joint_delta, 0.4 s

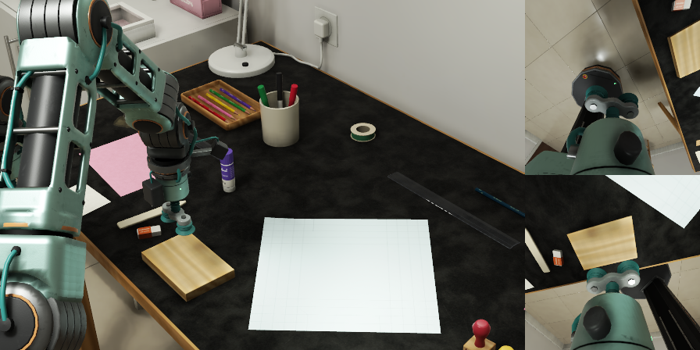R joints 137 -2 -9 103 -8 -34 44, 545 -281 115, -1 0 -100, -71 -71 1, 40. L joints 134 -5 61 96 51 -40 14, 456 -51 205, 0 0 -100, 0 -100 0, 40. Torso joints 571. Camera -603 -646 970, 83 15 -54, 15 -99 -6

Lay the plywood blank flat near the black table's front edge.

done
